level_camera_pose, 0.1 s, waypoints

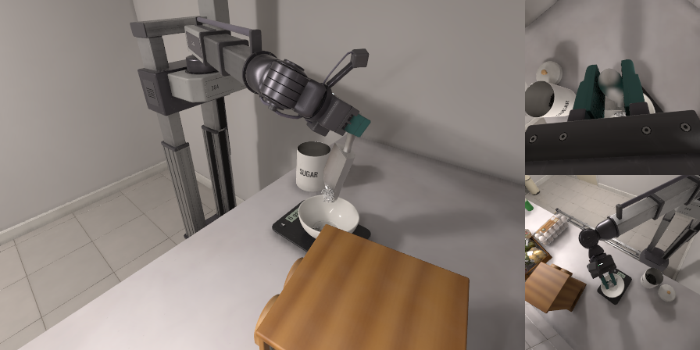R 181 226 521, 82 52 25, 27 4 -96, 22. Base. Camera 550, -2 55 84, 100 4 0
R545556380582552525527504404022 B500500500

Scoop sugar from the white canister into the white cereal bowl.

R545557380581553525527504404000
